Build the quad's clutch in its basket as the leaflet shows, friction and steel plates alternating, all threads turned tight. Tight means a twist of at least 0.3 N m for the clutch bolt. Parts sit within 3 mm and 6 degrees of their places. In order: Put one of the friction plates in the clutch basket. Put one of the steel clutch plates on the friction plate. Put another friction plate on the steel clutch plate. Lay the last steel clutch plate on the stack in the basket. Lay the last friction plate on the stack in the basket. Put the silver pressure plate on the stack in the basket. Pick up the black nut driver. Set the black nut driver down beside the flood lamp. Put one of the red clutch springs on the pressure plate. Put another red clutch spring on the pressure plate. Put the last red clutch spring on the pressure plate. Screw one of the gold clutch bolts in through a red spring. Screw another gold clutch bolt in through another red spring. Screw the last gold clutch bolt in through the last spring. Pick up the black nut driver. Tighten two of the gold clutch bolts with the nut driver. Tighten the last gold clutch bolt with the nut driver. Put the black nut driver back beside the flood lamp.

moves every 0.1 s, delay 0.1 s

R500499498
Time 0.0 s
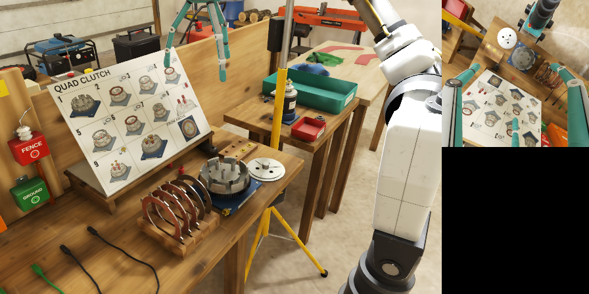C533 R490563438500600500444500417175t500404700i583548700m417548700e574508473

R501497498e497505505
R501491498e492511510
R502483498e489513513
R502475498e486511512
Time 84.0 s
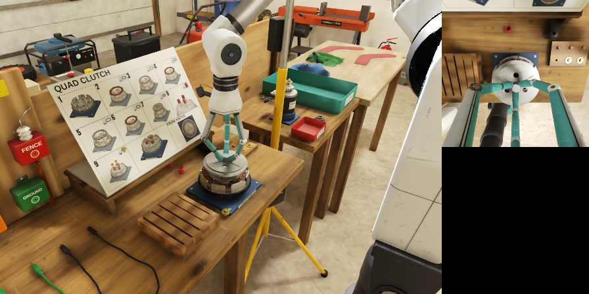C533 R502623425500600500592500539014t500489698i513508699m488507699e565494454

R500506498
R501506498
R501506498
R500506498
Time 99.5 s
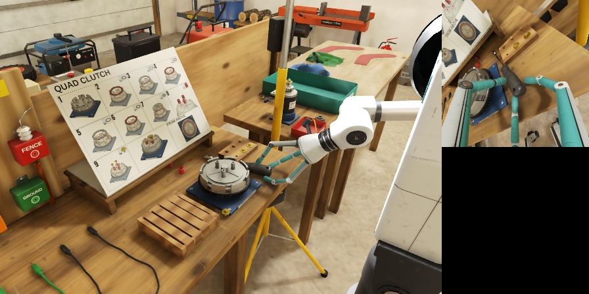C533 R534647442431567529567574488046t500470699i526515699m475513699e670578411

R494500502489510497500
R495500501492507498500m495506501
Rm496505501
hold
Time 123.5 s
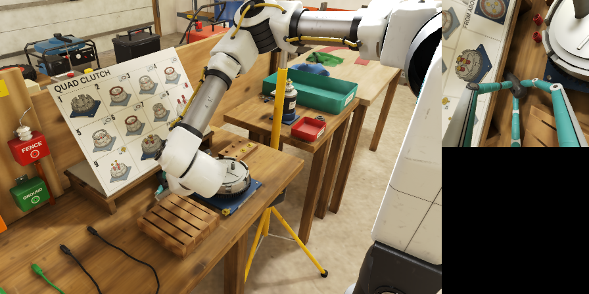C533 R461644423461562568529579445022t500486697i515510698m484511699e522540433

R502495493501507494500
R502495493502507494500
R502495493501507494500
R502495492501508494500
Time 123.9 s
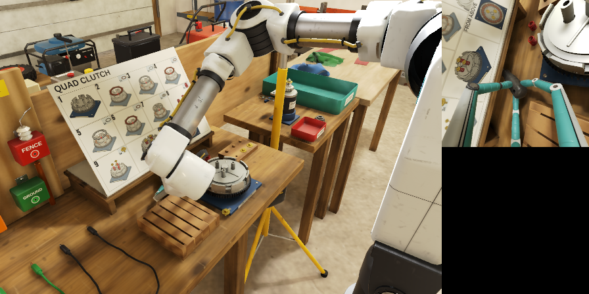C533 R463643422470563571530577444022t500486697i515510698m484511699e519541430

R501494492501508493500
R500494492501509493500t500524491i459480479m541481479
R498494491500509494500
R497493491499509494500
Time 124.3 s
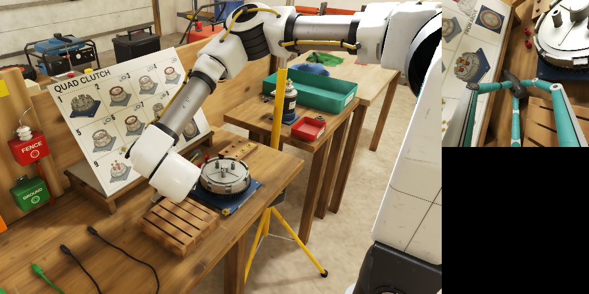C533 R463642420482565574530575441022t500486697i515510698m484511699e517542426

R497494491499509495500
R496493491499510496500
R495494491499511497500
R492494491498513498500
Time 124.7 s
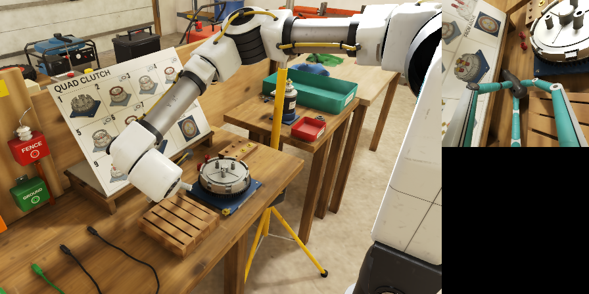C533 R463640418492567574528573438022t500486697i515510698m484511699e515543424

R491494491498514499500
R490494492498514501500
R490495492499514502500
R489496493499514503500
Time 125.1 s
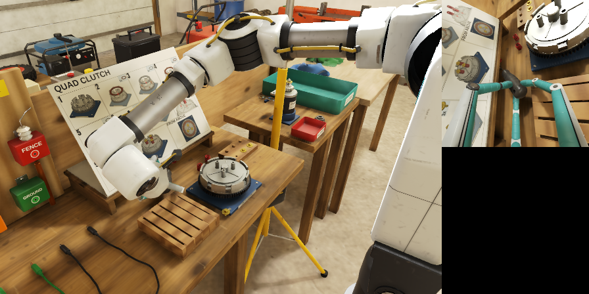C533 R461639415505569572517571432022t500486697i515510698m484511699e512546418

R489497493499515503500
R488497494500515504500
R489497494500515504500
R489497494501514505500
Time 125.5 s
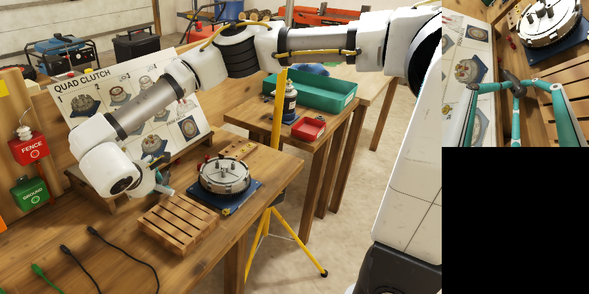C533 R457639413514570570503570429022t500486697i515510698m484511699e510548413

R490497494501514505500
R490498494501514505500
R490498494501514505500
R491498493502513505500t500523491i458481479m540479479
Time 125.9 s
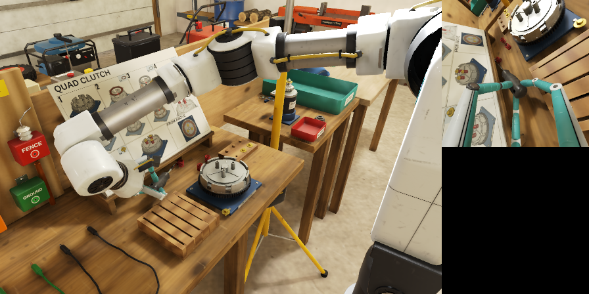C533 R455638411521570568489571430022t500486697i515510698m484511699e507550407

R493498492502512505500
R495498491502511505500
R496498492502511504500
R497498491502510504500
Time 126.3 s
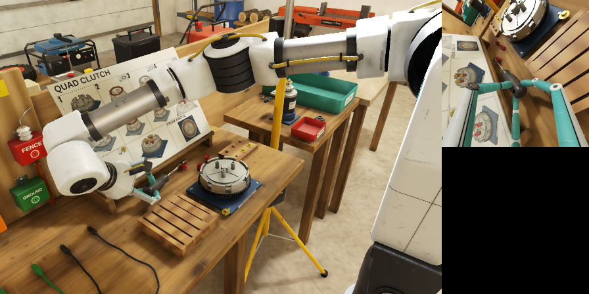C533 R453638409526571566477571433022t500486697i515510698m484511699e506551403

R498498490502509504500
R499499489502507504500
R499498490502506504500
R499496493502505503500
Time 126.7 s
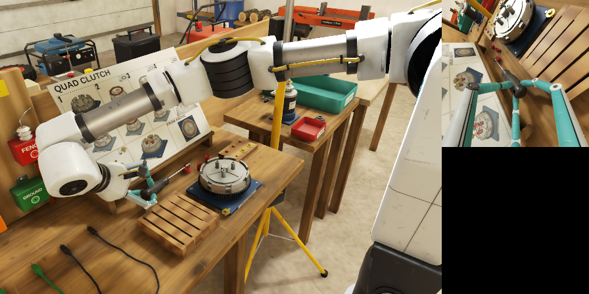C533 R452638406529571564467571437022t500486697i515510698m484511699e505553399

R498494496501503502500
R498494498
hold
hold
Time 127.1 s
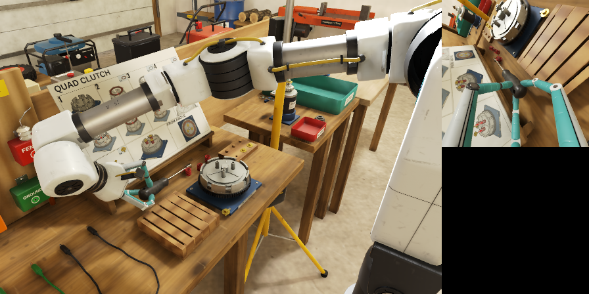C533 R452637406529571564464570439022t500486697i515511698m484511699e504552398

hold
R500492500500500501500
R499485501499500501500
R500476503497500502500
R502471503496500502500
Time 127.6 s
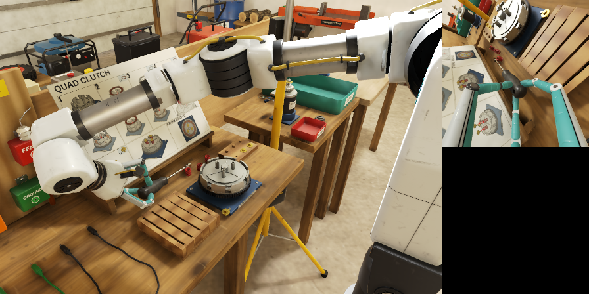C533 R451635406529572564464570438022t500486697i515511698m484511699e504551399

R510470504495497502500e509473533
R519473503493494502500e514467541
R531474505491489503500t500522492m541481479e522457554
R542475506489486503500e532456563
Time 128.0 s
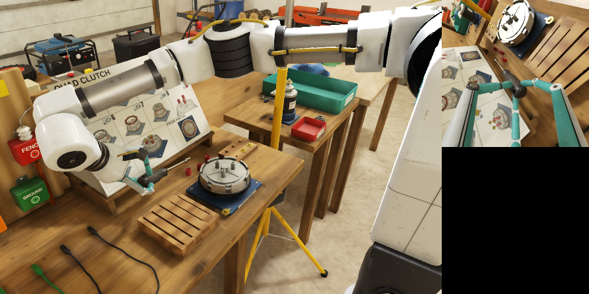C533 R454626407524577560464564432022t500486697i515511698m484511699e508540413

R548476508489483502500e539462565
R550477509488481501500e544470562
R548479510489480501500e547475558
R546480511489479500500e550478553
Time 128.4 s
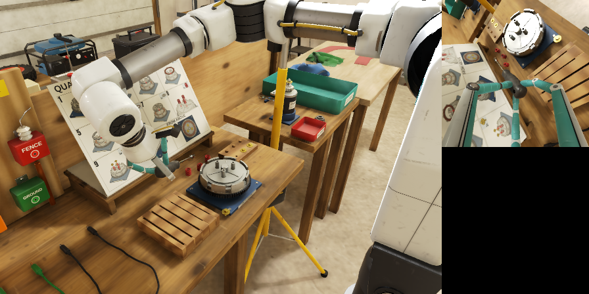C533 R467620410510584553477554419022t500486697i515511698m484511699e521529433

R544482511490478500500
R542482512491478499500
R541484513492478499500
R539485514493478499500
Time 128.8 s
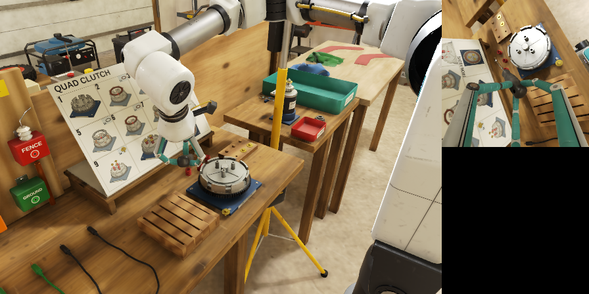C533 R480615413498590544497544410022t500486697i515511698m484511699e538523448

R538487515494478498500
R537488515495477498500
R536489516495477498500e565500529
R536490516496476498500
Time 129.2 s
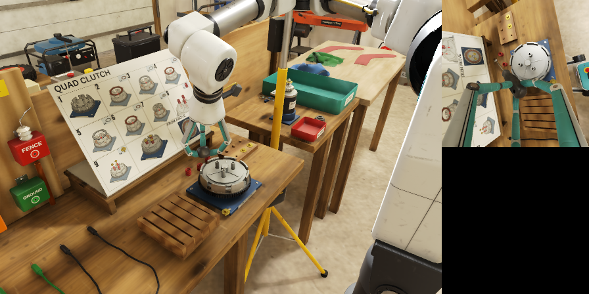C533 R491611418489593536520538410022t500486697i515510698m484511699e557520458

R535490518496477498500
R534491518497476498500
R532492518498477498500
R532494519499476499500
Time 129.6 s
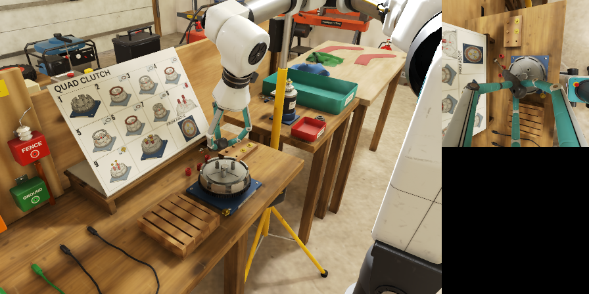C533 R501609423483594529541534415022t500486697i515510698m484511699e573521464

R531494519499476499500
R530495520499476499500
R530496521499476499500
R529498522500476499500
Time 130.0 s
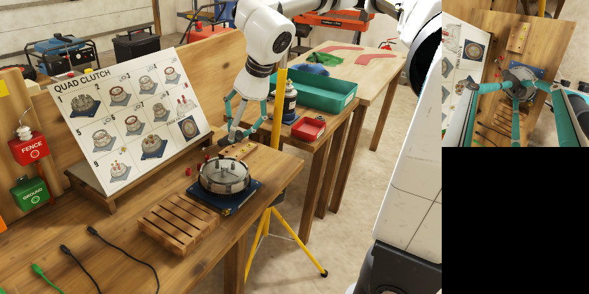C533 R511607430477595521564531430022t500486697i515511698m484511699e600523466

R529499523500476500500
R527499523500477500500
R523499520500479500500
R518500517500483500500
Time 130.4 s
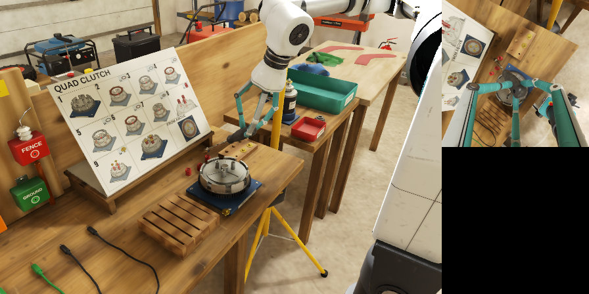C533 R520607437473595514580530449022t500486697i515511698m484511699e621528463

R511500510500489500500
hold
hold
hold
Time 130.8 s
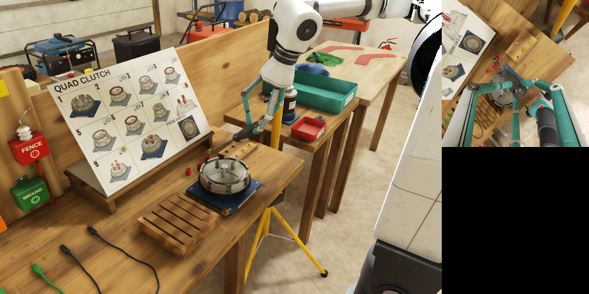C533 R523608441471595510586530459022t500486697i515510698m484511699e627529461

hold
R506501501501496503500
R512505504501493505500
R519510507501489508500
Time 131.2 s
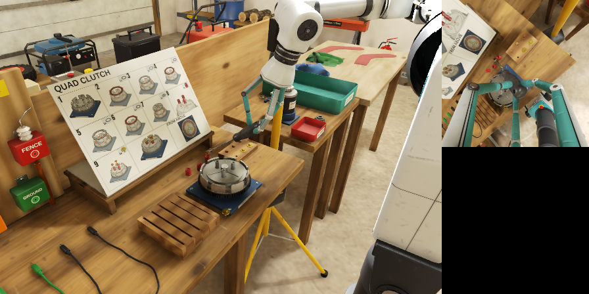C533 R524608441470595510586531461022t500486697i515510698m484511699e628529461

R523513508501488510500
R525516509501488512500
R526519508501489513500e563516458
R527523507502491515500t500521492i458480478m542482478e561515454
